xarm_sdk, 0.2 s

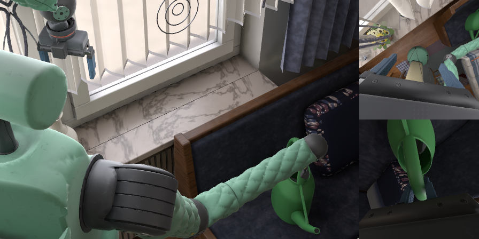R 849 -591 319, 52 13 -85, -23 97 0, 26. L 484 58 930, 4 3 -100, 0 -100 -3, 110. Camera -540 -451 1851, 69 15 -71, 20 -98 -2
right.set_servo_cartesian([848.7, -590.9, 319.0, 179.8, 32.3, -166.7])
right.set_gripper_position(200)
left.set_servo_cartesian([483.7, 58.1, 930.3, -178.3, -2.6, -0.4])
left.set_gripper_position(850)

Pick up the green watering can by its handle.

right.set_servo_cartesian([839.2, -586.9, 323.8, 180.3, 31.7, -157.4])
right.set_gripper_position(120)
left.set_servo_cartesian([483.5, 58.3, 930.0, -178.3, -2.6, -0.4])
